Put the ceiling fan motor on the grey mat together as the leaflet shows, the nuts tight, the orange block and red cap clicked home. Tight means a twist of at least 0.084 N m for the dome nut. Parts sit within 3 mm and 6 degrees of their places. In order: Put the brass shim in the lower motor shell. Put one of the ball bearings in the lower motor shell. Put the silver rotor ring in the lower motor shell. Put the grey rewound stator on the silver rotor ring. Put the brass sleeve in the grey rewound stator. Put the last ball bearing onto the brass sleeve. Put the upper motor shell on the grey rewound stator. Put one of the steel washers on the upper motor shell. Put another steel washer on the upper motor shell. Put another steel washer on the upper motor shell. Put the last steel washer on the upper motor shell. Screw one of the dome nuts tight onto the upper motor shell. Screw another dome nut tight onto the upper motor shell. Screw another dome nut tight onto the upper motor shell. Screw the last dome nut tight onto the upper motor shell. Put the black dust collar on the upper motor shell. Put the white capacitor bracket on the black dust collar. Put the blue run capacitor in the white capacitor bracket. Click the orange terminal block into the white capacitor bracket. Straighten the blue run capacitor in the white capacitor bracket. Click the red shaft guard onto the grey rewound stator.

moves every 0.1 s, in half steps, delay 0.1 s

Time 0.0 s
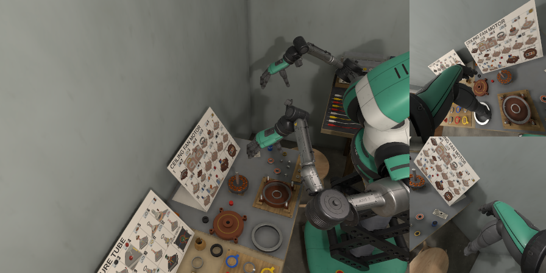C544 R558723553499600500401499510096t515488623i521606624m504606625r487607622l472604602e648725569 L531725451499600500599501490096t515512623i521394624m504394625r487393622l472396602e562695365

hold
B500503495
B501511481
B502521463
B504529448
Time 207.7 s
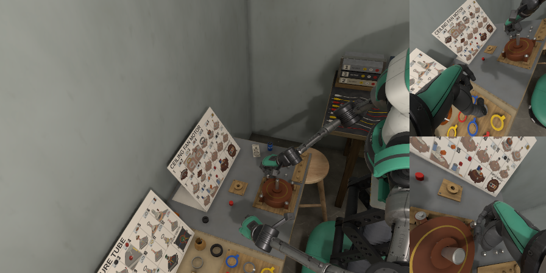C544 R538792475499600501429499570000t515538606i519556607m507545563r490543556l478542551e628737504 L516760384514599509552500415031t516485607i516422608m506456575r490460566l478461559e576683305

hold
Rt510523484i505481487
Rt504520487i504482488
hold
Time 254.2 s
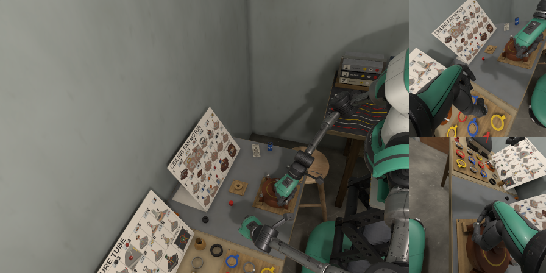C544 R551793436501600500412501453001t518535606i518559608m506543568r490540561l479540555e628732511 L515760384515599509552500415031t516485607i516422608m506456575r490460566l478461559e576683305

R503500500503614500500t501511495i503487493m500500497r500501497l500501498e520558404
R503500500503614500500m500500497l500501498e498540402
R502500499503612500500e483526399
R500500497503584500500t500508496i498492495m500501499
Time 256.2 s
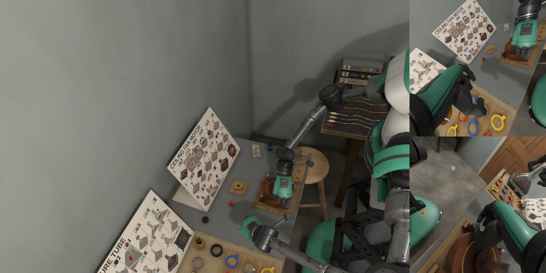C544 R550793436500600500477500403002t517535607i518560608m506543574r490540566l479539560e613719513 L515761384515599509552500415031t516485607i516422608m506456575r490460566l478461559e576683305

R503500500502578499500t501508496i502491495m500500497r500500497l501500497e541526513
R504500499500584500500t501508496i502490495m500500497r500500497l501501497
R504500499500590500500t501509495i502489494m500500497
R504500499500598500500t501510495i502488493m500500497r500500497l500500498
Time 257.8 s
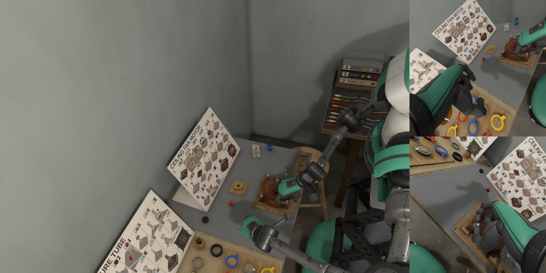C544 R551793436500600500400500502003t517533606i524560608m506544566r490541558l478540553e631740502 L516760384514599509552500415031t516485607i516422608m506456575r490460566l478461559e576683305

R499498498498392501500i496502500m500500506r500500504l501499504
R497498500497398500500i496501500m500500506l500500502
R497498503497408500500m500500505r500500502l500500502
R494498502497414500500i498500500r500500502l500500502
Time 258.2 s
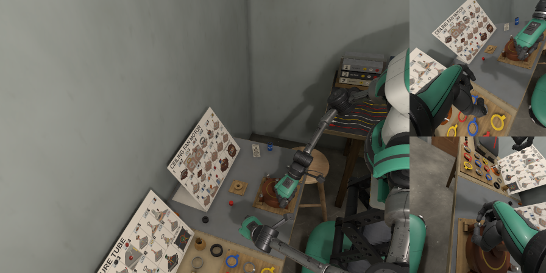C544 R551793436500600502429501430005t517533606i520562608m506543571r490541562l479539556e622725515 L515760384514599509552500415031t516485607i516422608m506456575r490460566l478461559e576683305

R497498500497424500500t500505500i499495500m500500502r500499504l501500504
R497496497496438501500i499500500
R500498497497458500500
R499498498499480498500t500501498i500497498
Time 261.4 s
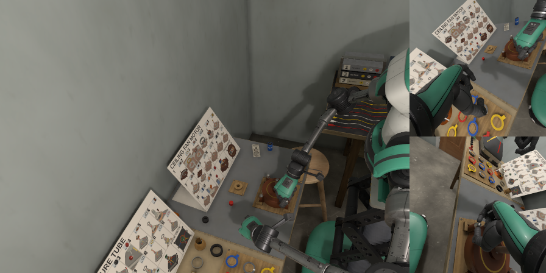C544 R551793436501600501434501425005t515533606i519561608m506544564r490542557l478542552e621724515 L515760384514599509552500415031t516485607i516422608m506456575r490460566l478461559e576682305

R494498499496430501500m500500502l500500501
R499498498497444500500r500499501
R500498500497468500500l500499501
Rm500500502r500499501
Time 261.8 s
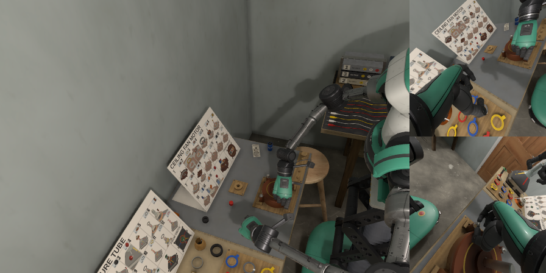C544 R551793436500600500480500402005t516533606i518561608m506544567r490542559l478542553e613719512 L515761384515599509552500415031t516485607i516422608m506456575r490460566l478461559e576682305

R500498500t501500500m500500504r500500502l500500502
Rm500500505r500500502l501500502
Rt501502500i500497500m500500505r500499506l501498505
R500500500503502500500t501504500i501495500
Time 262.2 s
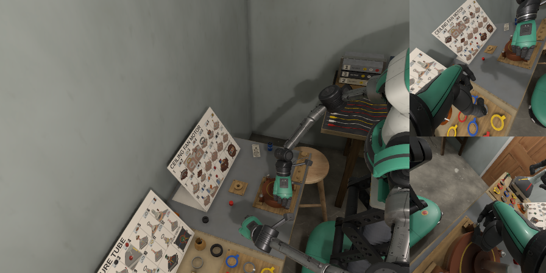C544 R551793436500600499485499401005t517533606i518561608m506544571r490541561l478541555e612719512 L515760384514599509552500415031t516485607i516422608m506456575r490460566l478461559e576682305

R500500500503504500500
R500500500500504500500t500500501i500499499
R501500502500506500500t501507496i501492495m500500499r500500499l501500499
R501502502500510500500t502516490i503484489m500500497r500500497l501501498
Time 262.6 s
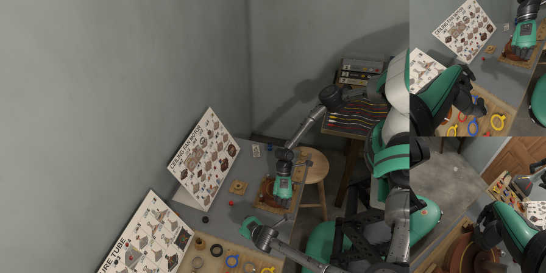C544 R550792435500600500483500402002t517534606i518559608m506544574r490540566l478539559e612719512 L515760384514599509552500415031t516485607i516422608m506456575r490460566l478461559e576682305

R501502502500516500500t503522485i505478484l501500497
R501500502500524500500m500500497r500500497l501500497
R501500502500528500500t504523485i505477484m500500497r500500497
R501500502500524500500m500500497r500500497l500500498
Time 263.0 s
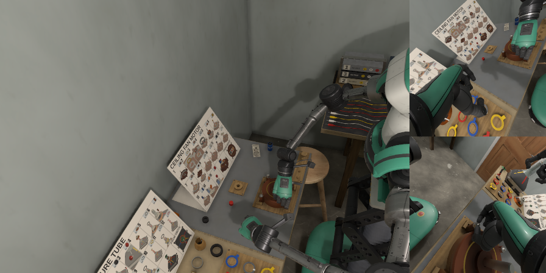C544 R550792436500600500472500404002t517535606i519559608m507544571r490540563l479539556e614719513 L515761384515599509552500415031t516485607i516422608m506456575r490460566l478461559e576682305

R501500502499516498500m500500497r500500497l500500498
R500500500499512498500
R500502500500512500500m500500497r500501497l500501498
R501502502500512500500
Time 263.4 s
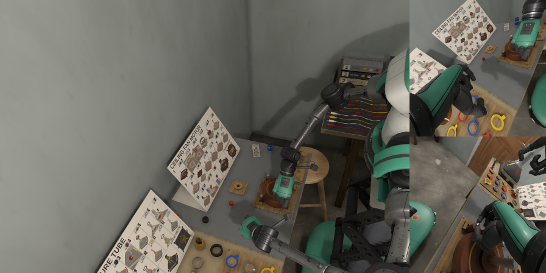C544 R550792436500600500458500409001t517535607i518559609m507544567r490540560l479539554e616719515 L515761384515599509552500415031t516485607i516422608m506456575r490460566l478461559e576682305

R500500500500498500500t504523484m500500497r500501498l500501498
R500500500500494500500
Rm500501498r500501499l500501499
hold
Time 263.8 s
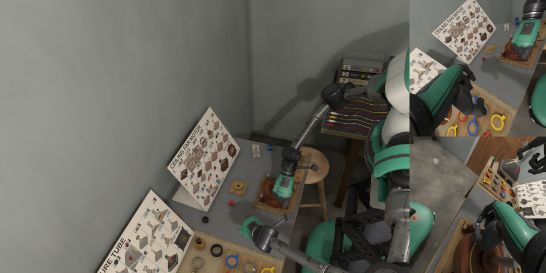C544 R550792436500600500458500409001t517535607i518559609m507544563r490541557l478540551e616719515 L515761384515599509552500415031t516485607i516422608m506456575r490460566l478461559e576682305

hold
R500498500t504520487i505480486l500501500
Rt502509495i502491495
Rt500499500i500501500l500499500
R501494502i500501500l500499500
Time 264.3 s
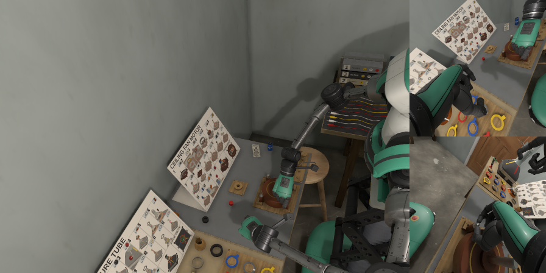C544 R550792436500600500457500409002t517535607i518559609m507545562r490542557l478542551e616719515 L515761384515599509552500415031t516485607i516422608m506456575r490460566l478461559e576682305

R507476502t500499500
R516460507500504500500t500498500i500502500
R543468522500510500500t500494501i499506499m500499504r500499502l501499502
R567484541500518500500t500494500i499506499m500498507r500499504l501499505
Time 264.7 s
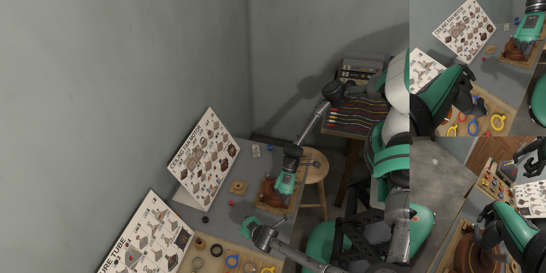C544 R553787437500600500455500410005t517533607i518561609m507545563r490542557l478541551e617718518 L515761384515599509552500415031t516485607i516422608m506456575r490460566l478461559e576682305

R562496568500522500500m500498507
R543500589500522500500m500500506r500499506
R528502598500520497500m500501505l500500502
R520504599500520497500r500500504
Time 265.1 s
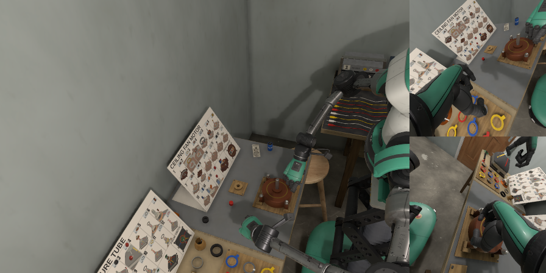C544 R565786455500600500440500420012t517528607i517566608m507543572r490540564l478540556e636713531 L516760384514599509552500415031t516485607i516422608m506456575r490460566l478461559e576682305

R513508600502520499500l500500502e556466532
R509516601502520499500e548468525
R501524600500520500500l500500502
R495532596500520500500
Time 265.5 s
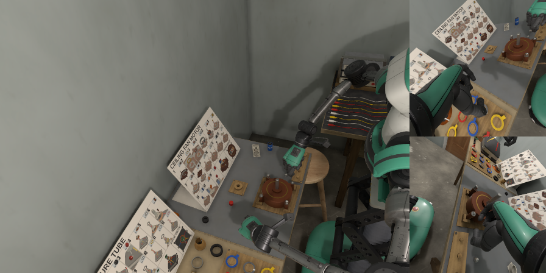C544 R567788474500600500430500428012t517528607i517566608m507544574r490540566l478540558e645708536 L515760384514599509552500415031t516485607i516422608m506456575r490460566l478461559e576682305

R490536596502520499500
R489538588502520499500
R491538566501516502500
R494536541501510502500l501499500
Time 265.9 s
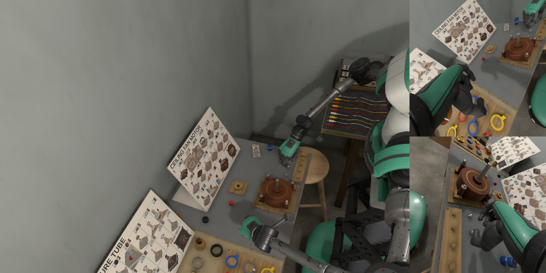C544 R565796493500600500421500439012t517528607i517566608m507544574r490540566l478540559e650706538 L515761384515599509552500415031t516485607i516422608m506456575r490460566l478461559e576682306

R497524518
R499512506
R498504501
hold
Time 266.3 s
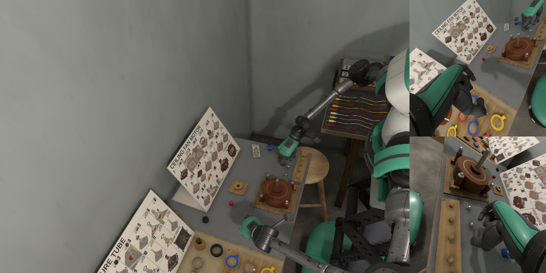C544 R564801497500600500419500441012t517528607i517566608m507544574r490540566l479539559e650708537 L515760384515599509552500415031t516485607i516422608m506456575r490460566l478461559e576682306

hold
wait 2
R502510493t500502500i500499500
R500522487t501503499i501497499m500500499r500500499l500500499
R501528489t500502500i500498500m500500501r500500501l500501500
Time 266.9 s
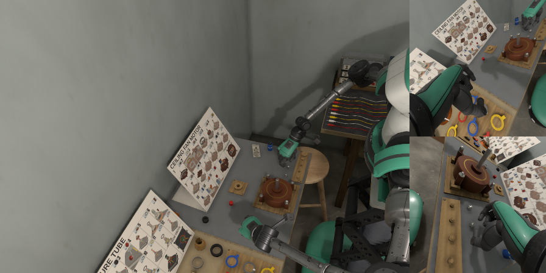C544 R564802496500600500419500441011t517529607i517566608m507544574r490540566l479539559e649709537 L515760384514599509552500415031t516485607i516422608m506456575r490460566l478461559e576682306

R501528494i500499500m500500501r499500500
R502524499t500502499i500497499m500500499r500500499l500500499
R502518499t500499500i500499500m499500500r499500500l500499500
R500512500t501501499i501497499m500500499r500500499
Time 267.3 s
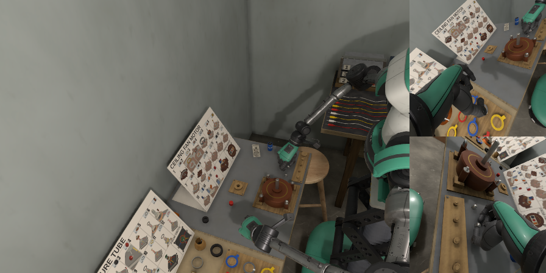C544 R564808495500600500419500441007t517531606i518563607m507544573r490540565l479539559e647712535 L515761384515599509552500415031t516485607i516422608m506456575r490460566l478461559e576682306

Rt500500501i500500501m500500501r500500501l500500501
Rt500501500i500499500
Rt500504499i500497499m500500498r500501498l500501498
R503502500i500496499m500500497r500500497l501500497
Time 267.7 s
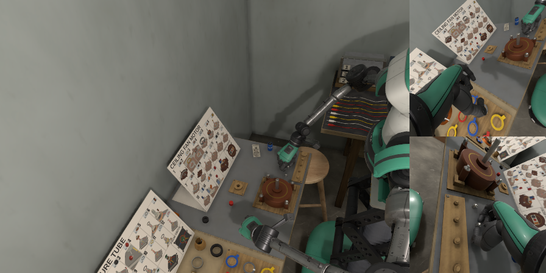C544 R564809495500600500419500441006t517532606i518562607m506543574r490540566l478539559e647712534 L516760384514599509552500415031t516485607i516422608m506456575r490460566l478461559e576682306

Rt500504499m500500497r500500497l501501497
Ri500497500m500500497r500500497l501501498
Rm500500497r500500497l501500498
Rt501503499m500500497r500500497l500500498
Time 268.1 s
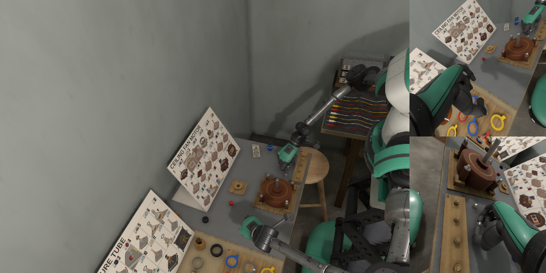C544 R564809495500600500419500441002t517534605i518559607m507543569r490540561l479540555e647712534 L515760384515599509552500415031t516485607i516422608m506456575r490460566l478461559e576682306

Ri501496499m500500497r500500497l500500498
R500498500m500500497l500500498
R496480495502498499500t500503499m500500497r500501497l500501498
R489458486500494500500t500504499m500500497l500501498
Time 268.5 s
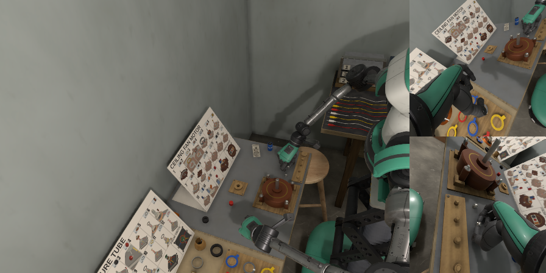C544 R564808495500600500419500441002t518534606i519559607m507544566r490540559l479540553e647712534 L515761384515599509552500415031t516485607i516422608m506456575r490460566l478461559e576682306

R471442470500486500500m500501498e478480508
R454436449500478500500r499501499l500501499
R446436439500474500500
R444436437500474500500
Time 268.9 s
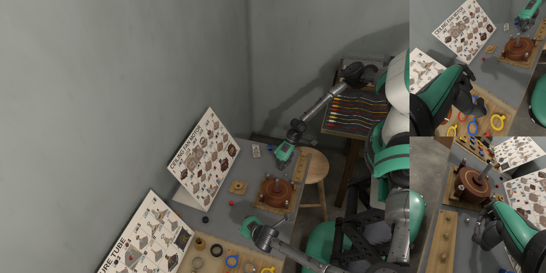C544 R557796487500600500427500432002t517535606i519559607m507544563r490542556l478541551e643709535 L516760384514599509552500415031t516485607i516422608m506456575r490460566l478461559e576683305

R444442437499474498500i500496498r500502499
R443448435499472498500
R439460431500472500500
R436476426498472501500e419506450
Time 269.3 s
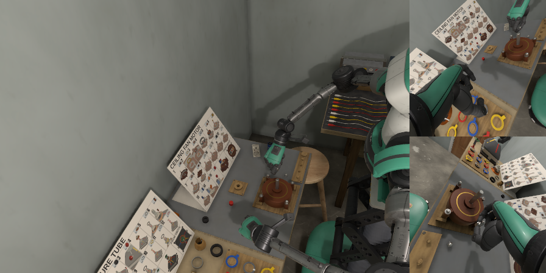C544 R545784473500600500442501418002t517535606i518559607m507544563r490543556l478542551e630709531 L515760384514599509552500415031t516485607i516422608m506456575r490460566l478461559e576682305

R433492423498472501500e416510437
R433506423500472500500e419514424
R437516425501474502500
R439518431501476502500
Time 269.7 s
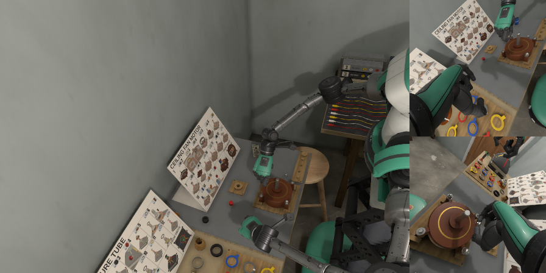C544 R531784456501600500461500408002t517535606i518559607m507544563r490543556l478542551e612712517 L515761384515599509552500415031t516485607i516422608m506456575r490460566l478461559e576682306

R453524445501482502500
R468526464500488503500
R485520484
R496510495
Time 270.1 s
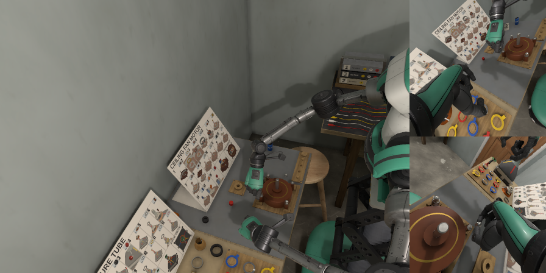C544 R522788446500600500472500404002t517535606i518559607m507544563r490543556l478542551e601715499 L515761384515599509552500415031t516485607i516422608m506456575r490460566l478461559e576682305

R501504502500500500500
hold
hold
hold
hold
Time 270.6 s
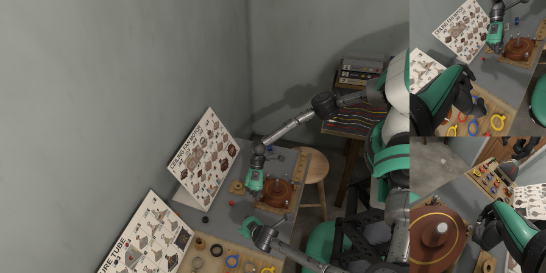C544 R522789446500600500473500404002t517535606i518559607m507544563r490543556l478542551e600716498 L515761384515599509552500415031t516485607i516422608m506456575r490460566l478461559e576682305

hold
R501500502t501508497i501493497r500499501
R504502502t502512494i502489495
R508504504i502489494
R508504504t502513493i503488493r500501500
R508504504
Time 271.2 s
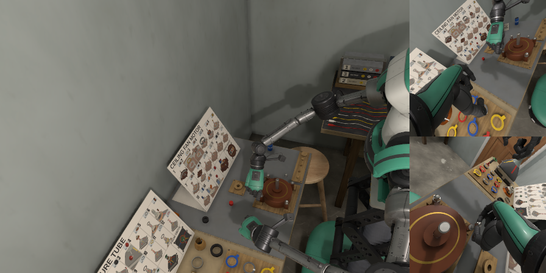C544 R523790446500600500473500404002t518535606i518559608m507544563r490542556l478542551e601716498 L515761384515599509552500415031t516485607i516422608m506456575r490460566l478461559e576682305

R507504502i501488493
R505506503
hold
R501504502
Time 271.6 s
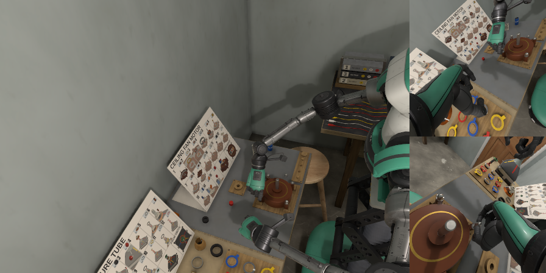C544 R524791447500600500473500404002t517535606i518559608m507544563r490543556l478542551e602717500 L515760384515599509552500415031t516485607i516422608m506456575r490460566l478461559e576682305

R500504500
R502504499
R500504500
R500504500
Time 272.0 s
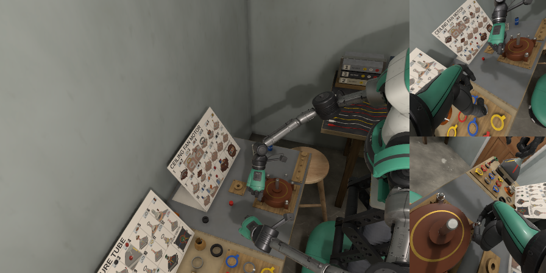C544 R524792447500600500472500404001t518535607i518558608m507544563r490543556l478542551e602717499 L515761384515599509552500415031t516485607i516422608m506456575r490460566l478461559e576682305

R500504500
R502504499
R500500500
hold
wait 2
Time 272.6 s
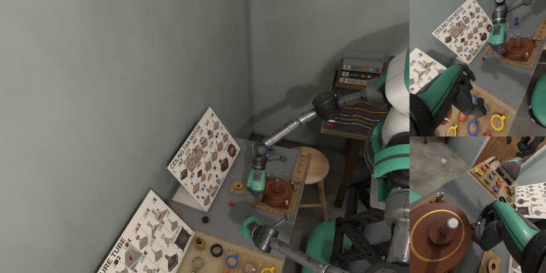C544 R524792447500600500473500404002t518535606i518558607m507544563r490543556l478542551e602717499 L515761384515599509552500415031t516485607i516422608m506456575r490460566l478461559e576682305

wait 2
R502500499500520500500
R501500502500540500500
R501500502500556500500
R501500502502564499500
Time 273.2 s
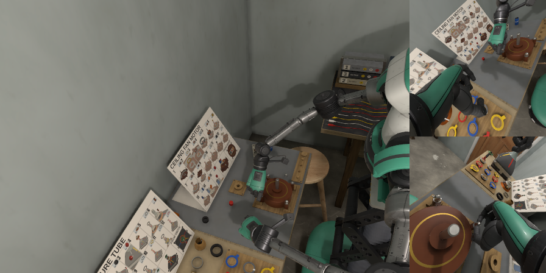C544 R524792447500600500459500409002t518535606i518558607m507544563r490543556l478542551e604717503 L515761384515599509552500415031t516485607i516422608m506456575r490460566l478461559e576682305

R503500500500568500500e519496531
R503500500499568498500
R504500499499570498500
R503500497500572500500
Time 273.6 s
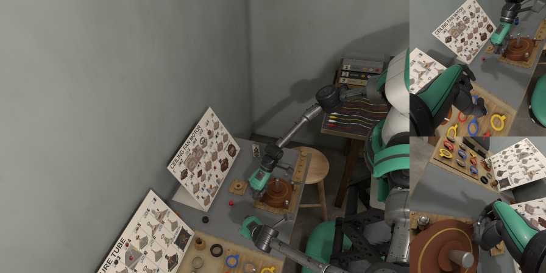C544 R524793448500600501421500438002t518535607i518558607m507544563r490543556l478542551e608717509 L515760384515599509552500415031t516485607i516422608m506456575r490460566l478461559e576682305

R503500497502584499500
R503500497502602499500e514552453
R502498499502612499500
R502498499502614499500
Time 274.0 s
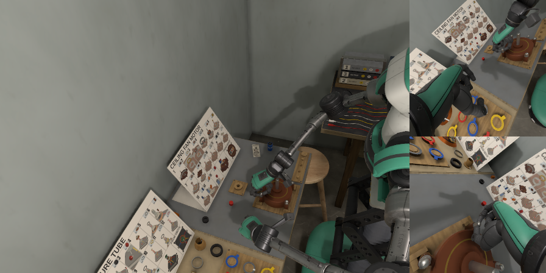C544 R525793448500600500400500496002t518535607i518558607m507544563r490543556l478542551e612725504 L516760384515599509552500415031t516485607i516422608m506456575r490460566l478461559e576682306

R502498499502612499500e478526405
R502498499502604499500t501511494i502490494r500500499
R500498500502542499500t501505498i501496498
R497498500502462499500t501500500i500501500r500500501
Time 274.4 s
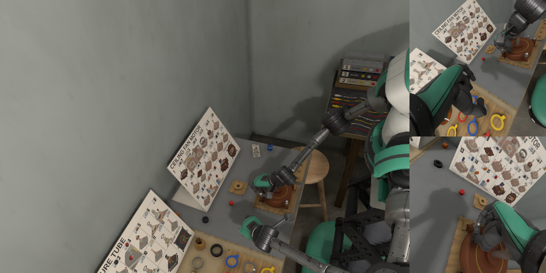C544 R526793448499600500428500569002t518535607i518558608m507544563r490543556l478542551e609732486 L516760384514599509552500415031t516485607i516422608m506456575r490460566l478461559e576682305

R498500501500412500500t500499500r500500501e518484580
R500500503499394498500t500498500i499502500
R498500501499388498500i500501500
R500500500499386498500e498452571
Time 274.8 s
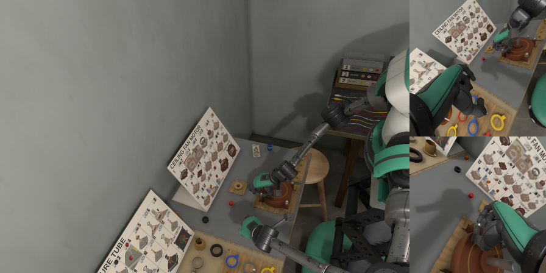C544 R525792448499600500404499528005t518533607i518560608m507544563r490543557l478542551e612729498 L515760384514599509552500415031t516485607i516422608m506456575r490460566l478461559e576682305

R498500501499398498500t500500499
R497498503497416500500i500501500m500500501l500500501
R497498503497426500500
R497498503498430501500m500499505r500499502l501498503
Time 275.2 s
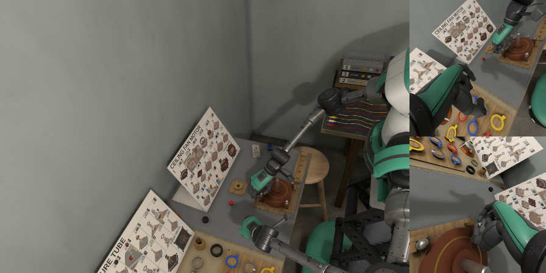C544 R525793447500600501410501456006t518532606i518561608m507544563r490543557l478542551e610719509 L515761384515599509552500415031t516485607i516422608m506456575r490460566l478461559e576682305

R496498501498430501500m500500506r500497504l500499503
R496498501500432500500m500500506
R499498498499436498500t499505500i500495500m500500507r500499507l501499506
R500498497497442500500t499500500r500500506
